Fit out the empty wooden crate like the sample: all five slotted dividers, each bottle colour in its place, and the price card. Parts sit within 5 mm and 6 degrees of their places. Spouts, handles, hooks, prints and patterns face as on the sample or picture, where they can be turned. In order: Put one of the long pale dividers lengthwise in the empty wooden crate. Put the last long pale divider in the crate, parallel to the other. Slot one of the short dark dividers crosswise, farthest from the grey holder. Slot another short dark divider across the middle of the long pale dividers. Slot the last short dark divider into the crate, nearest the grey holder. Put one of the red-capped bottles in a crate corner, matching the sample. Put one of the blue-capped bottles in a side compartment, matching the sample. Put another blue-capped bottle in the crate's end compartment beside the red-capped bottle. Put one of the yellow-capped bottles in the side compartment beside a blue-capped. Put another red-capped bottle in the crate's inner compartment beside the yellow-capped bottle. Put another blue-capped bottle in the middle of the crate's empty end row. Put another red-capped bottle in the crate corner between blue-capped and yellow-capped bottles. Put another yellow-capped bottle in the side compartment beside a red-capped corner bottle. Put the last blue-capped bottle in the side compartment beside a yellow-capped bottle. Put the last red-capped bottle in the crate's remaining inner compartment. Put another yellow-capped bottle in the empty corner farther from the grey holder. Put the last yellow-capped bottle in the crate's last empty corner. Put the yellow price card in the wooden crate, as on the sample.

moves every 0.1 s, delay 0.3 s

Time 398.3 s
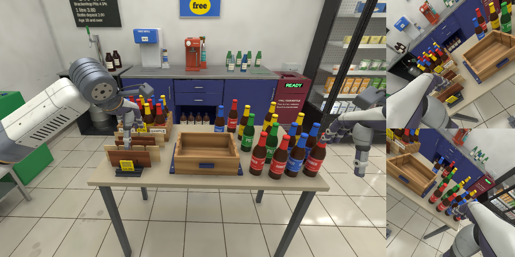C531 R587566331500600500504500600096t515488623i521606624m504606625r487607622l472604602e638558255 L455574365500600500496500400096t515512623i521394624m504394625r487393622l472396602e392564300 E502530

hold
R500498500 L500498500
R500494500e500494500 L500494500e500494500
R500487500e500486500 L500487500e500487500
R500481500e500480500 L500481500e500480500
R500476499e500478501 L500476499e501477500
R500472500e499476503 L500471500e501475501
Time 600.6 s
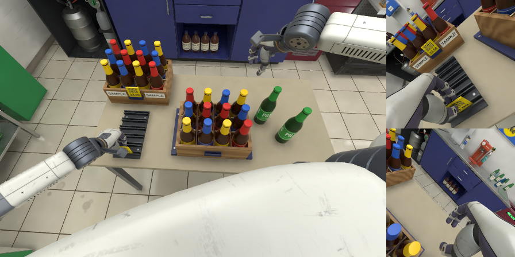C561 R555607371500600500482499598040t515519624i524574626m506574626r490540566l478539560e626546297 L428666321500600500493500400003t515462625i524444626m507444626r490460566l479461560e377594234 E480561

Lt503479492i498508496m499507496r500500497
Lt503479491i497510496m499509496l501500497
Lr500500497
Lr500500497l501499498
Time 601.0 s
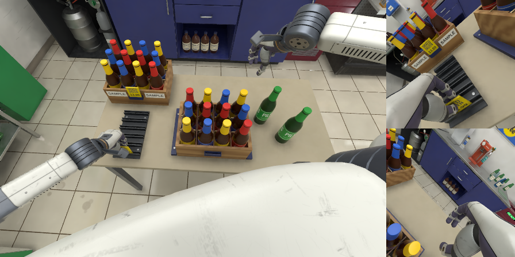C561 R555607371500600501482499598040t515519624i524574626m506574626r490540566l478539560e626546297 L428668321500600500493500400000t515460624i524446626m506445625r490460565l478461559e377594234 E480561

L500494499l500500498e496494502
L500485499r500500497l500500498
L502470500
L507461498501500500500r500499497l500499498
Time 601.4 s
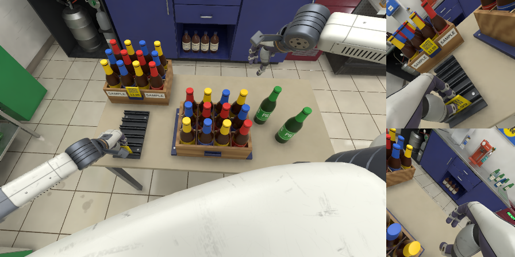C561 R555607371500600500482499598040t515519624i524574626m506574626r490540566l478539560e626546297 L428668321500600500493500400000t515459624i523446626m506445625r490460562l479460556e377594234 E480561

L522466494505500499500
L538477490510500499500
L548488486512500499500t502481492i498511495m499509495r500499498l500499498
L551493486513500499500e520528498
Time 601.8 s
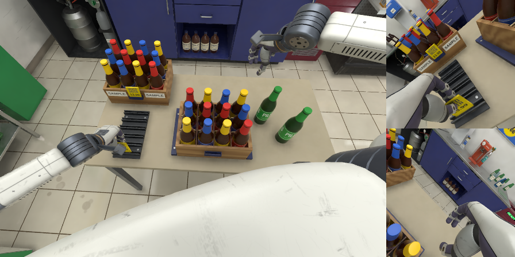C561 R555607371500600500482500598040t515519624i524574626m506574626r490540566l478539560e626546297 L430655320500600502493502400000t515459624i523445626m506445625r490460559l479460553e374590234 E480561

L551495486513499499500e524530499
L551496486512499499500r499499499
L550496488512499499500
L552497489512500499500
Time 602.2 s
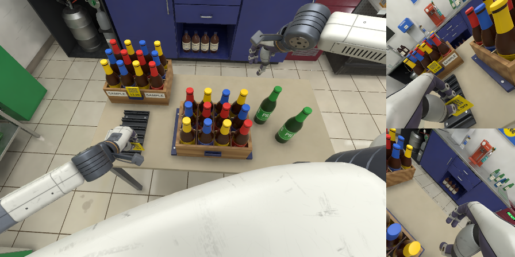C561 R555607371500600500482499598040t515519624i524574626m506574626r490540566l478539560e626546297 L447650316501599517493517402000t514459624i524446625m506446625r490459557l478459551e379598233 E480561

L551498491508500500500e538530506
L551498493504500500500e540526513
L552498495e543523515
L552499497e546520515
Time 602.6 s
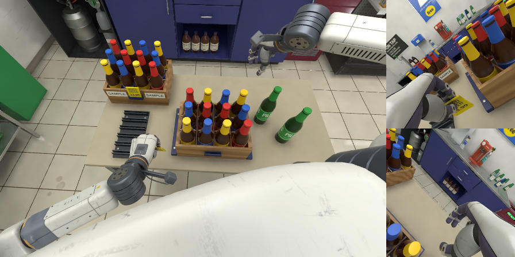C561 R555607371500600500482499598040t515519624i524574626m506574626r490540566l478539560e626546297 L472648311502594535495535407000t514459624i524446625m506445625r490458556l478458551e397615233 E480561

L553499497e548517514
L552499497e548515513
L546500498e544511510
L540502500e538507508
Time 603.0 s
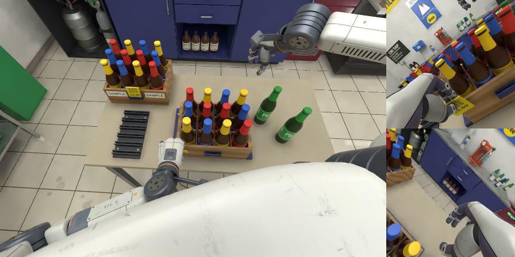C561 R555607371500600500482499598040t515519624i524574626m506574626r490540566l478539560e626546297 L491647309502593537495537407000t514459624i524446625m506445625r490458556l478458551e411622238 E480561

L532504502e530504507
L526505503e524502506
L519504502
L513503502
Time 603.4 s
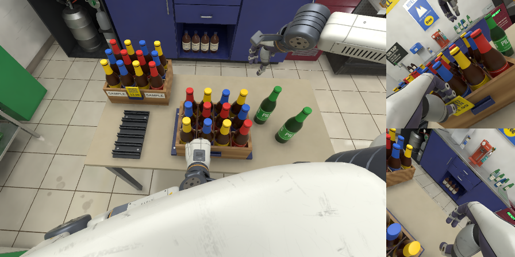C561 R555607371500600500482499598040t515519624i524574626m506574626r490540566l478539560e626546297 L511647308502593537495537407000t514459624i524446625m506445625r490458556l478458551e430627242 E480561

L506502501
hold
hold
L500502501500497501500
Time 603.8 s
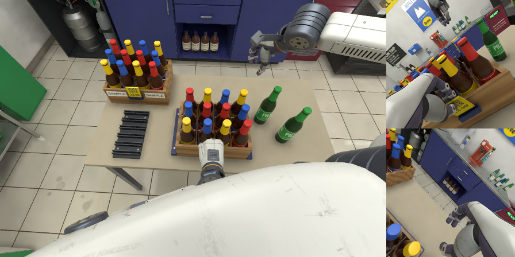C561 R555607371500600500482499598040t515519624i524574626m506574626r490540566l478539560e626546297 L520649309502593537495537407000t514459624i524446625m506445625r490458556l478458551e438628244 E480561

L500503502500494502500
L500505501500495502500t504480492r500499500
L500505500
L500506500
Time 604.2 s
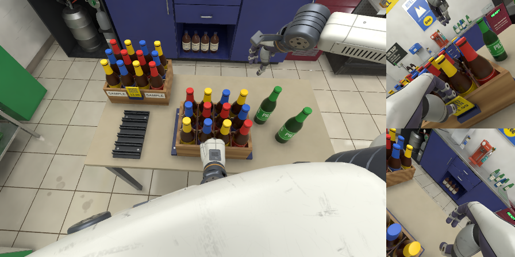C561 R555607371500600500482499598040t515519624i524574626m506574626r490540566l478539560e626546297 L520650310500593537498537407000t514459624i524446625m506445625r490458556l478458551e441628244 E480561

L500505500
L500504501
L500503503
L500502505
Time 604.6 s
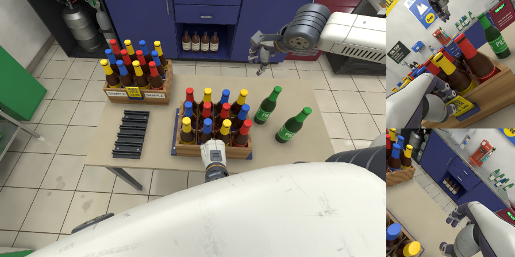C561 R555607371500600500482499598040t515519624i524574626m506574626r490540566l478539560e626546297 L520652310498593537500537407000t514459624i524446625m506445625r490457556l478458551e442628243 E480561

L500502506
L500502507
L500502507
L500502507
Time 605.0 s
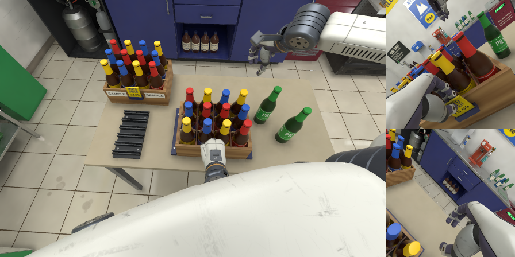C561 R555607371500600501482499598040t515519624i524574626m506574626r490540566l478539560e626546297 L520653311498593537500537407000t514459624i524446625m506445625r490457556l478458551e442628243 E480561

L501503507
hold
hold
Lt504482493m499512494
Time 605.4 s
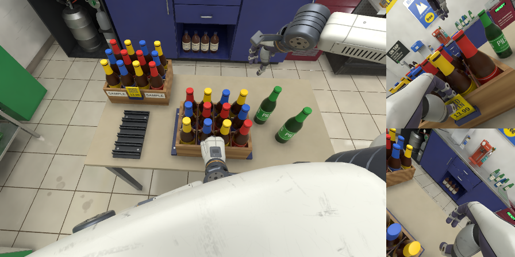C561 R555607371500600501482499598040t515519624i524574626m506574626r490540566l478539560e626546297 L520654314498593537500537407000t514459624i524445625m506444626r490457556l478458551e443628245 E480561

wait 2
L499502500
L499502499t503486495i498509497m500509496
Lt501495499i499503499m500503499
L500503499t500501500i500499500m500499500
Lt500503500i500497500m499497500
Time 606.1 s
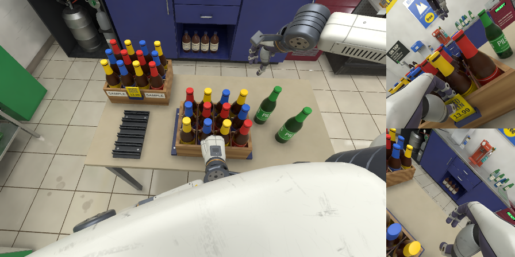C561 R555607371500600501482499598040t515519624i524574626m506574626r490540566l478539560e626546297 L520654315498593537500537407000t514459624i524445625m506444626r490457556l478458551e443628245 E480561

Lt500505500i500496499m499496499
hold
Lt500503500i500498500m500497500
hold
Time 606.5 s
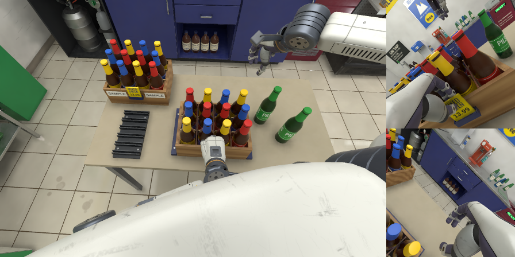C561 R555607371500600501482499598040t515519624i524574626m506574626r490540566l478539560e626546297 L520654314498593537500537407003t514460624i524443626m506442626r490457556l478458551e443628245 E480561

Lm500497501
hold
L500499500
hold
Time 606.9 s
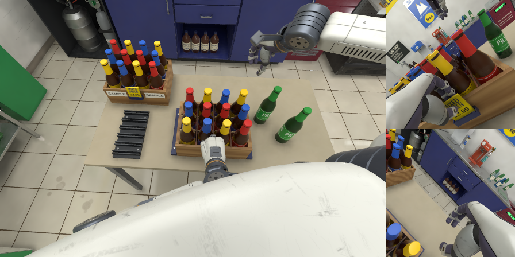C561 R555607371500600500482499598040t515519624i524574626m506574626r490540566l478539560e626546297 L520654314498593537500537407010t514464624i524440625m506440625r490457556l478458551e443628245 E480561

L500498500
L500497500
L500496501m501499500
L500495501e499498504
